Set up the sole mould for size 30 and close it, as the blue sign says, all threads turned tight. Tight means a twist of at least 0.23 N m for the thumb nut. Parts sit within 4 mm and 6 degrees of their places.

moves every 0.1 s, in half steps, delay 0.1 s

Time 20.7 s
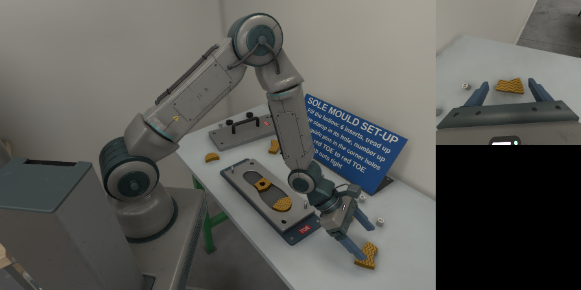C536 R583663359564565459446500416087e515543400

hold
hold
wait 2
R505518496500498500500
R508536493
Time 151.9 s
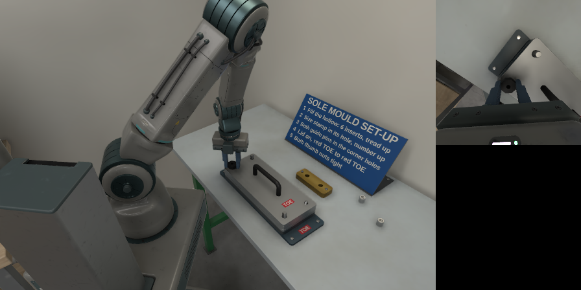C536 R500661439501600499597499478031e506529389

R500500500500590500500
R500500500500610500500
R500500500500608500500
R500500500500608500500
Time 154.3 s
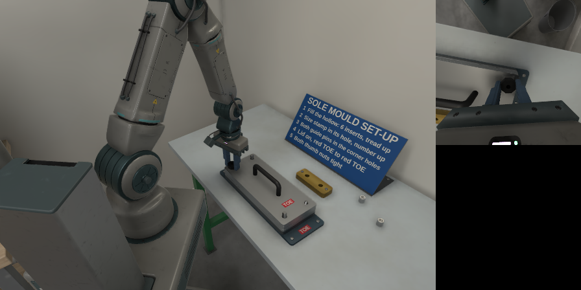C536 R499661439500600500431500572031e477521413

R500500500500608500500
R500500500500608500500e479502518
R500500500500610500500
R500500500500610500500
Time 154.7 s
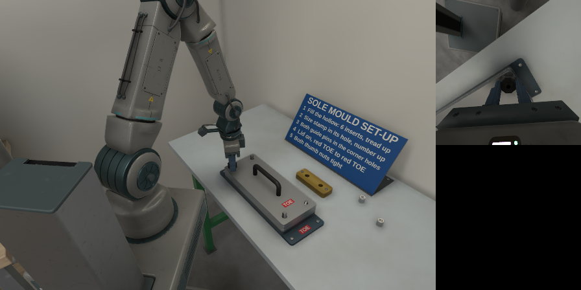C536 R499661439500600500502500600031e472521417

R500500500500608500500
R500500500500608500500
R500500500500608500500
R500500500500608500500
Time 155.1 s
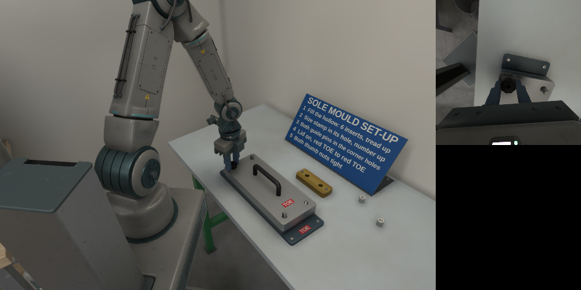C536 R499661439500600500573500568031e466522422

R500500500500610500500
R500500500500610500500
R500500500500608500500
R500500500500608500500
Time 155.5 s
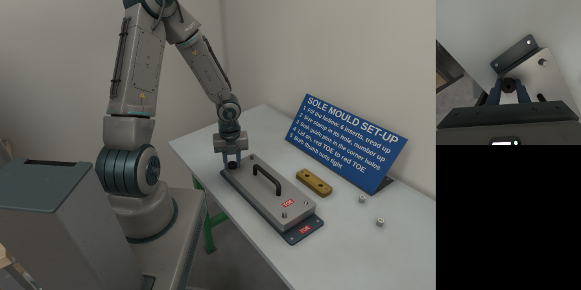C536 R499661439500600500600500495031e459524428

R502500499500610500500e470516524
R502500499500610500500
R500500500500468500500
hold
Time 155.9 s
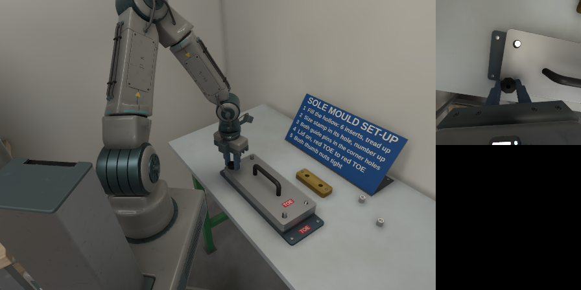C536 R499661439500600500568500427031e453528433

hold
R500500500500492500500
hold
R500500500500500500500
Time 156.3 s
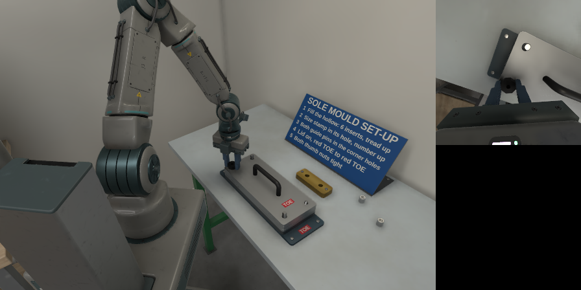C536 R499661439500600500587500451030e455526431

R500500500500508500500
R500500500500512500500
hold
hold
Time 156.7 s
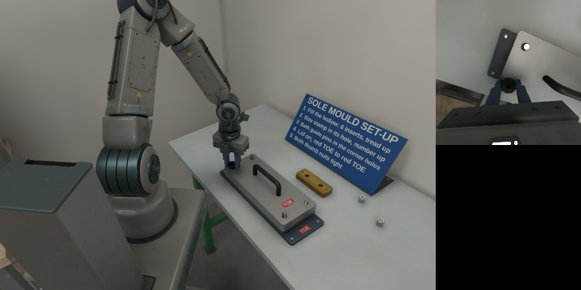C536 R499661439500600500586500449030e455526431

R500500500500506500515
hold
hold
hold
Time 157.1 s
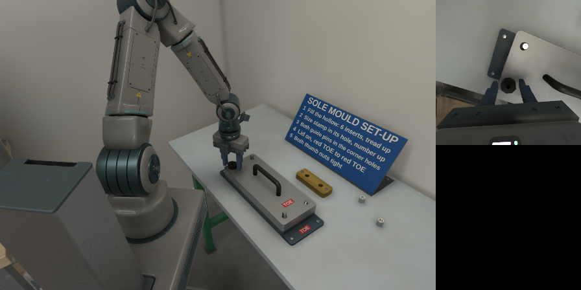C536 R499661439500600500585500447045e455526431

R499500498500500500500
hold
R500500500
hold
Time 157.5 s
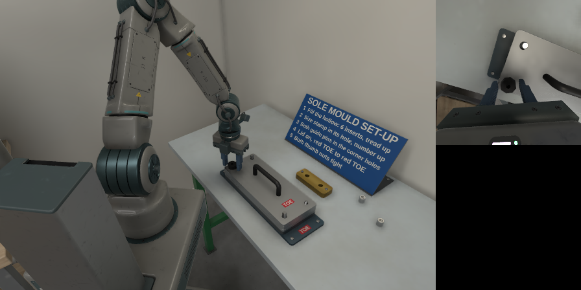C536 R499661439500600500584500446045e455526431

hold
R499480503500498500500
R499462509500494500500
R500464530500482500500
R501480549500470500500
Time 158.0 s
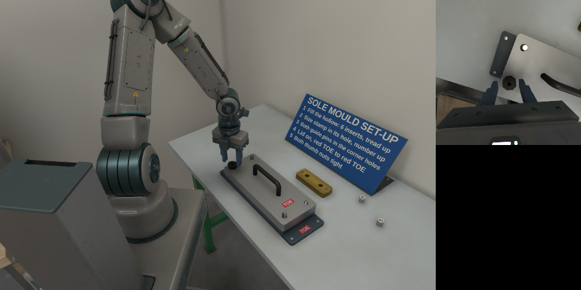C536 R499656441500600500586500449045e452524430

R500490559500464500500
R499494560500462500500
R499496560500460500500
R499498562500460500500
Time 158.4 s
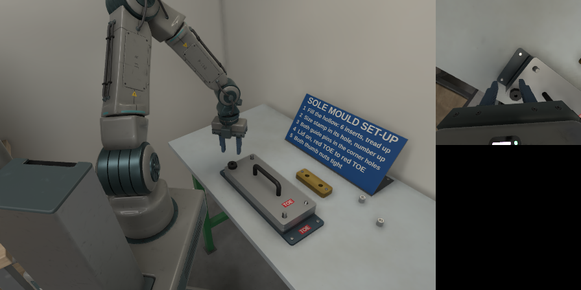C536 R499654453500600500596500474045e449525431

R499500562500462500500
R499500562500462500500
R499500562500462500500
R500500559502462499500
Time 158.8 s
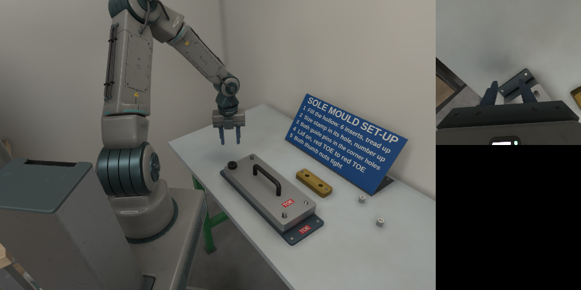C536 R498654466500600499600500502045e448529435

R500500559502462499500
R500500559500462500500
R499500562500462500500
R499500562500462500500
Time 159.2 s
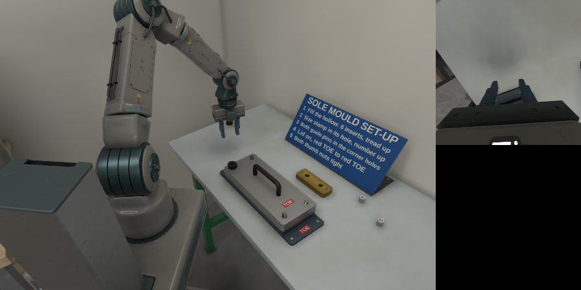C536 R498654479500600499595500530045e449533439

R500500559500462500500
R501500561501462502500
R499500560501462502500
R500500559502462499500
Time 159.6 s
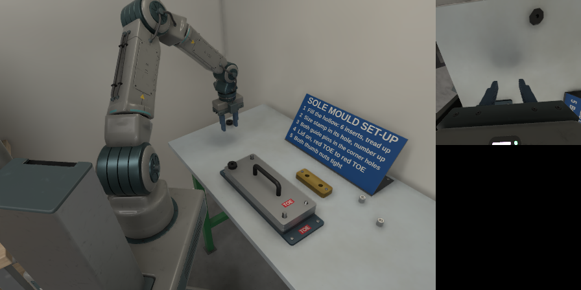C536 R498654492500600499583501555045e451538443

R499500560502462499500
R499500562500462500500
R499500562500462500500
R500502559500462500500
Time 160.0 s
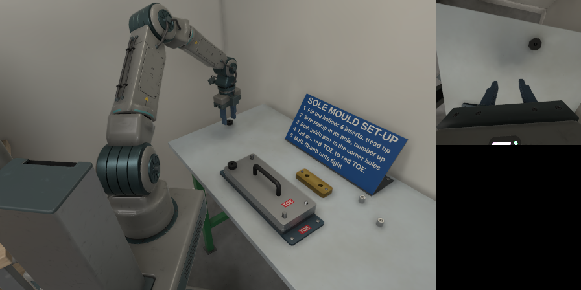C536 R498654504500600499565501576045e453543447

R499502560502462499500
R501506561502462499500
R499510562501462502500
R500516559500462500500
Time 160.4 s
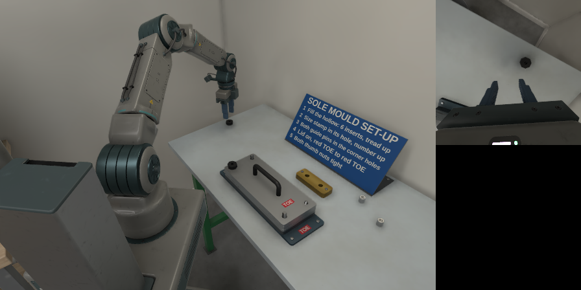C536 R498655517500600500541500591045e456551451

R500526558500464500500
R500534551500466500500
R499538539500476500500
R502536523502486499500
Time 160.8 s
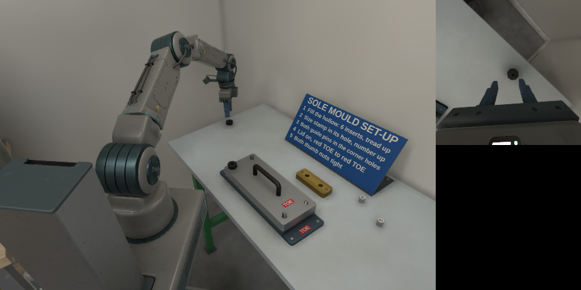C536 R498661529500600499516501599045e461564457

R500528511
R499520504
R498510501500498500500
hold
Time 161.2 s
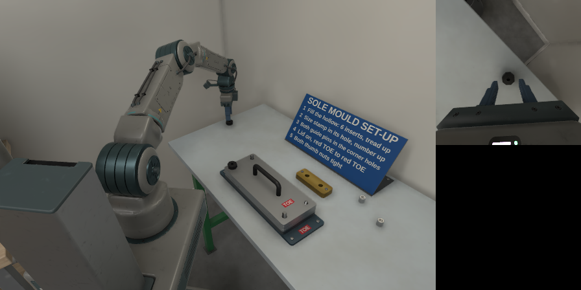C536 R498666531500600500512500599045e462570459

hold
hold
hold
R502520499
R502538499
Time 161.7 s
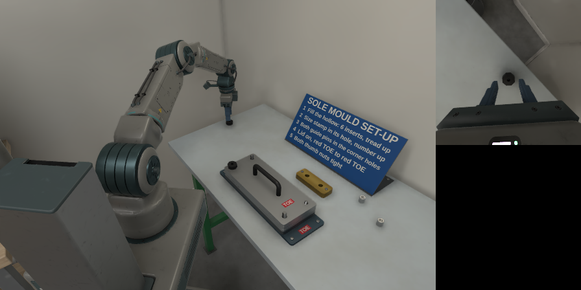C536 R498666531500600500512500599045e462570459

R500544500
R501532502
R500518500
hold
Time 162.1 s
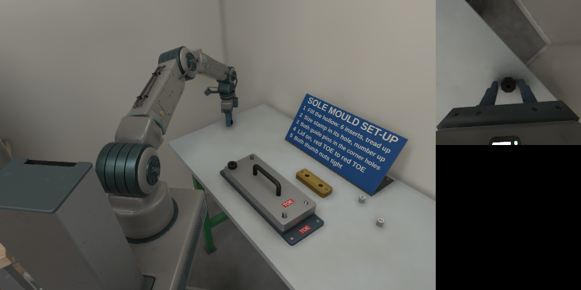C536 R498674531500600500512500599045e463575460

hold
R500500500501500502481
hold
R502500499500500500500
hold
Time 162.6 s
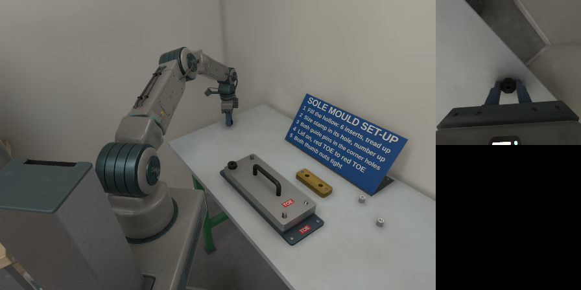C536 R498675531499600500512500599031e463576460

hold
R500500500500500500495
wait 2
R501476497
R504450492500498500500
R510424475500490500500
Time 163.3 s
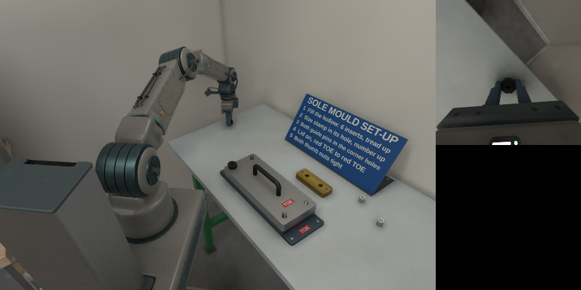C536 R498673531500600500512500599031e463575460

R517416453500480500500
R527428433500472500500
R533452416498464501500
R535476409498462501500
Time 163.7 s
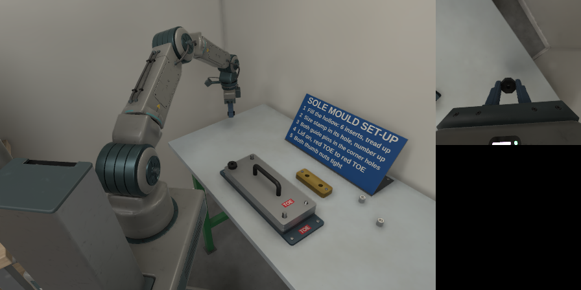C536 R500659524500600500502500600031e463558453

R537488408500462500500
R535496409500462500500
R537498408498460501500
R537500408498460501500
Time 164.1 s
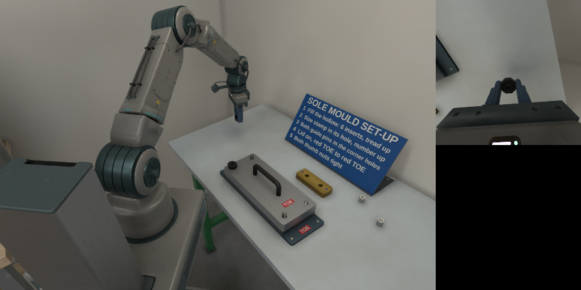C536 R509654503500600500471500596031e469544443

R536498406500462500500
R534498407500462500500
R537498408500460500500
R537500408498460501500
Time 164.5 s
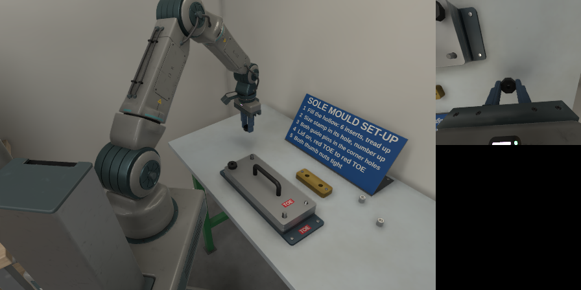C536 R517654483500600500445500583031e476535433

R537500408498462501500
R537500408500462500500
R535500409500462500500
R536500406500462500500
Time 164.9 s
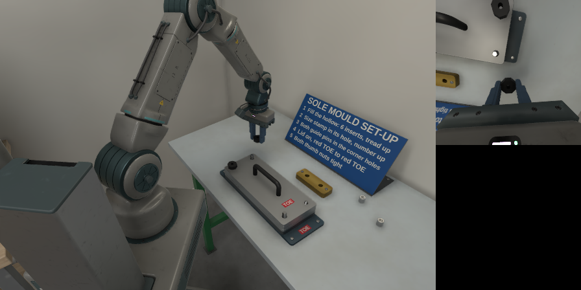C536 R525654464499600500423500564031e483529422

R537498408500460500500
R535500409500460500500
R537500408497462499500
R537500408498462501500
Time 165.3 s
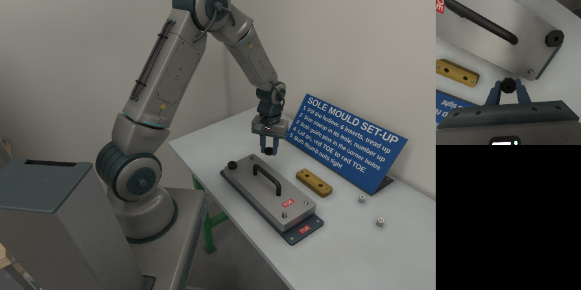C536 R533654444499600500408499540031e490526409

R537500408500462500500
R537500408500462500500
R535498409500460500500
R535500409500460500500
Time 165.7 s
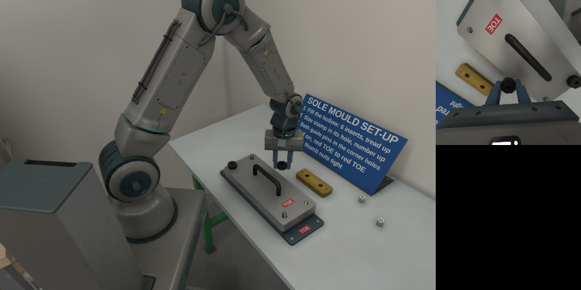C536 R541654424500600500401500513031e496524397

R535502409500462500500
R534504411500464500500
R532506418500466500500
R524508438500474500500
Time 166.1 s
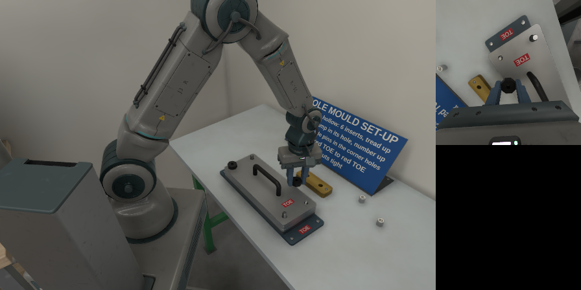C536 R548655405499600500401499485031e501524383

R517508458499482498500
R509508478499488498500
R503508486
R504506492500498500500
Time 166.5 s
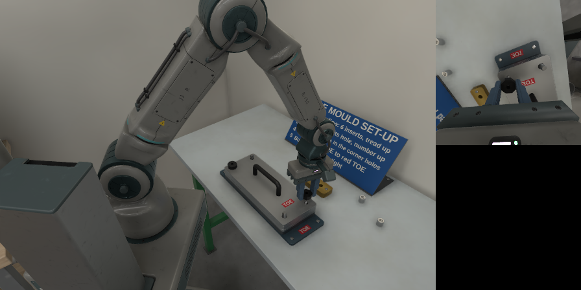C536 R552656395500600500405500470031e504525377

hold
hold
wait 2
R498500501
R498504501
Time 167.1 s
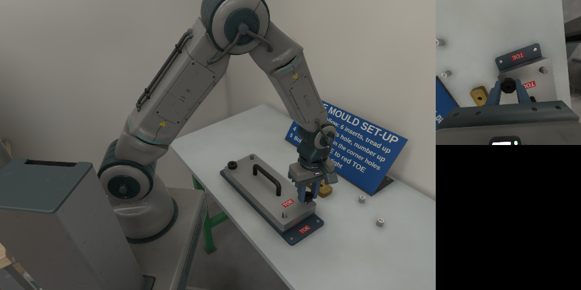C536 R552657394500600500405500469031e505526376

R498508501
R500510500
R500508500
R500508500
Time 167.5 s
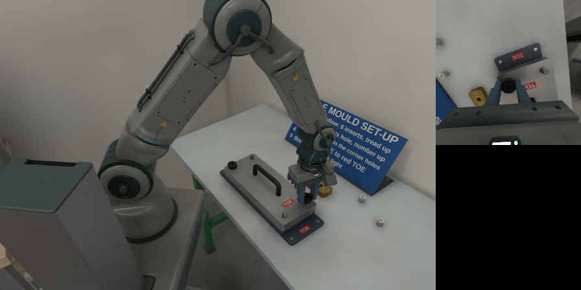C536 R552659394500600500405500469031e505527376

R500508500
hold
hold
hold
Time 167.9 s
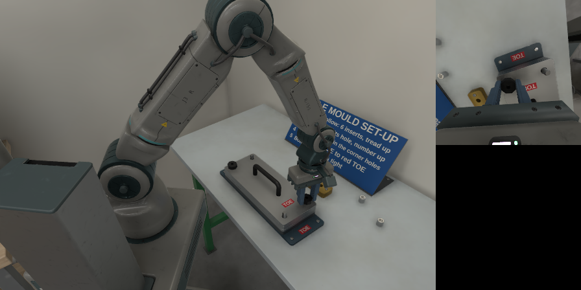C536 R552660394500600500405500469031e506527377

R500502500500542500500
R500502500500582500500
R500502500500602500500
R500502500500604500500
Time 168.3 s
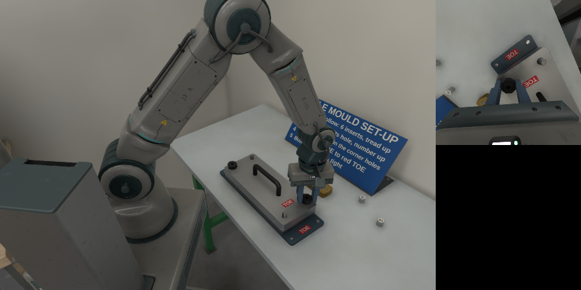C536 R552660394500600500400500506030e506527380

R500502500500604500500
R500502500500604500500
R502502499500604500500
R502502499500604500500
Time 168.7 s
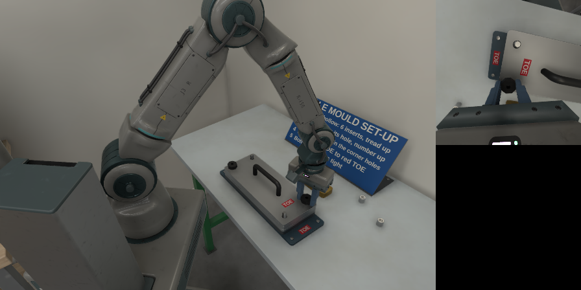C536 R552660394500600500431500572030e504527387

R502502499500604500500
R502500499500604500500
R502500499500604500500
R502500499500604500500
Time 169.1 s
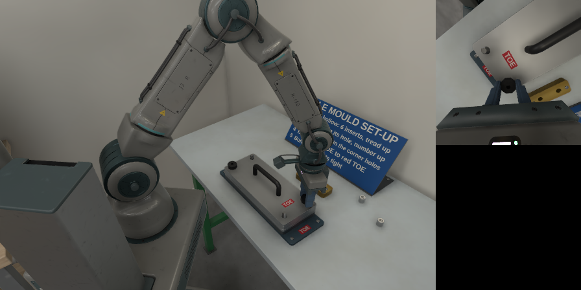C536 R552660395499600500498500600030e502528395

R502500499500604500500
R501500497500604500500
R501500497500602500500
R501500497500602500500
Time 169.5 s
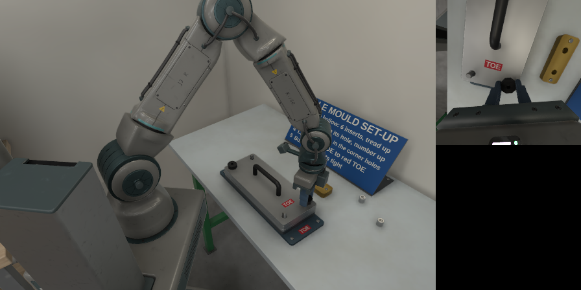C536 R552660395500600500567500574030e500530403

R501500497500604500500
R501500497500604500500
R501500497500602500500
R501500497500602500500
